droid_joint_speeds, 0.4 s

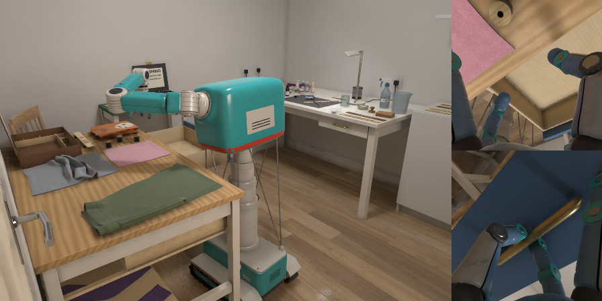R joints 22 40 -27 83 115 -60 -86, 461 -179 701, 13 93 -34, 4 34 94, 0, tips 0 -2 121, 83 0 119, 0 4 125, -76 0 121. L joints 79 61 -53 102 -86 103 58, 471 256 934, 0 0 -100, 100 -1 0, 59, tips 0 37 123, 93 0 111, 0 -36 123, -96 0 109. Torso joints 334. Base. Camera -1094 1133 1383, 69 -64 -35, -69 -73 -2

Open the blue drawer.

[0.02, -0.03, -0.03, 0.01, -0.04, 0.03, 0.03, 1.00, 0.000, -0.056, 0.042, 0.014, 0.000, -0.010, 0.000, 0.088, 0.073, -0.028, 0.000, -0.016, 0.00, 0.00, 0.00, -0.01, 0.00, 0.00, -0.01, 0.53, 0.000, 0.000, 0.000, 0.000, 0.000, 0.000, 0.000, 0.000, 0.000, 0.000, 0.000, 0.000, 0.000, 0.000, 0.000, 0.000]
